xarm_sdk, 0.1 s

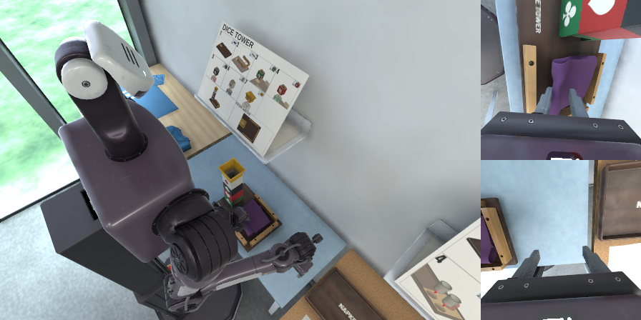R 326 -306 114, 0 0 -100, 0 -100 0, 82. L 305 -55 65, 51 0 -86, 86 0 51, 32. Base. Camera 35 -388 1089, 36 47 -80, 79 -62 -1
right.set_servo_cartesian([325.8, -305.8, 113.6, -179.8, 0.1, -0.2])
right.set_gripper_position(632)
left.set_servo_cartesian([305.0, -55.0, 64.8, 149.4, 0.1, 90.1])
left.set_gripper_position(244)
base.move(0.0, 0.0, 0.0)

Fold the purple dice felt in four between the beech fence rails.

right.set_servo_cartesian([325.5, -305.9, 113.7, -179.8, 0.0, -0.2])
left.set_servo_cartesian([298.8, -50.7, 86.5, 153.1, -2.7, 90.0])
left.set_gripper_position(267)
base.move(-0.1, 0.2, 0.0)
